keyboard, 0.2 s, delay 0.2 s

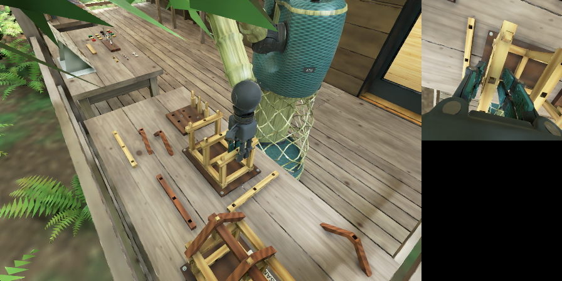R 99 582 552, -2 100 -2, -58 0 81, 38. Base. Camera 743, 0 69 72, 100 0 0

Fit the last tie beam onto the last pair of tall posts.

> d5 r17 w4
